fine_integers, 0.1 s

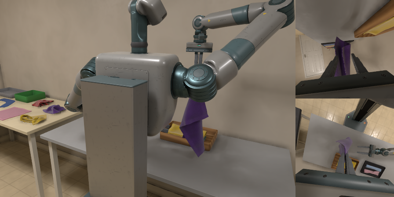R 449 -126 1338, 0 1 -100, -18 98 1, 4. L 458 40 985, 27 -94 -21, 96 27 0, 55. Base. Camera -666 -417 1532, 85 45 -28, 47 -88 1
44895,-12616,133757,2760,-31253,-99,423,45848,4036,98502,11319,14973,-9173,5476,0,0,0

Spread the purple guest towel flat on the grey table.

44884,-12640,133783,2720,-31257,-101,349,45853,4043,98499,11318,14975,-9172,5476,-10,23,0
